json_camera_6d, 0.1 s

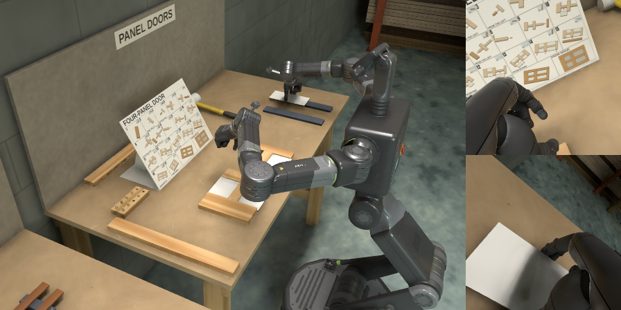R 290 -298 2341, 0 82 58, 44 -51 73, 89, tips 15 -4 125, 24 101 126, 6 100 126, -10 40 65, -21 39 59. L -13 -35 1755, 11 64 76, 89 27 -36, 17, tips 15 -24 124, 15 -69 125, 6 -43 74, -10 -41 66, -22 -39 59. Base. Camera 1100, 1 -82 -57
{"right": {"position": [0.290, -0.298, 2.341], "rotation": [-0.897, -0.257, 0.359, 0.442, -0.515, 0.735], "gripper": 0.089, "thumb": [0.015, -0.004, 0.125], "index": [0.024, 0.101, 0.126], "middle": [0.006, 0.100, 0.126], "ring": [-0.010, 0.040, 0.065], "little": [-0.021, 0.039, 0.059]}, "left": {"position": [-0.013, -0.035, 1.755], "rotation": [0.441, -0.715, 0.543, 0.891, 0.275, -0.362], "gripper": 0.017, "thumb": [0.015, -0.024, 0.124], "index": [0.015, -0.069, 0.125], "middle": [0.006, -0.043, 0.074], "ring": [-0.010, -0.041, 0.066], "little": [-0.022, -0.039, 0.059]}, "base": [0.000, 0.000, 0.000]}

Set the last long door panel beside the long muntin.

{"right": {"position": [0.290, -0.298, 2.340], "rotation": [-0.897, -0.257, 0.359, 0.442, -0.515, 0.735], "gripper": 0.073, "thumb": [0.015, 0.009, 0.127], "index": [0.023, 0.096, 0.128], "middle": [0.006, 0.091, 0.125], "ring": [-0.010, 0.040, 0.062], "little": [-0.021, 0.039, 0.056]}, "left": {"position": [-0.014, -0.035, 1.756], "rotation": [0.441, -0.716, 0.541, 0.891, 0.275, -0.362], "gripper": 0.016, "thumb": [0.015, -0.024, 0.124], "index": [0.015, -0.069, 0.125], "middle": [0.006, -0.043, 0.074], "ring": [-0.010, -0.041, 0.066], "little": [-0.021, -0.039, 0.059]}, "base": [0.000, 0.000, 0.000]}
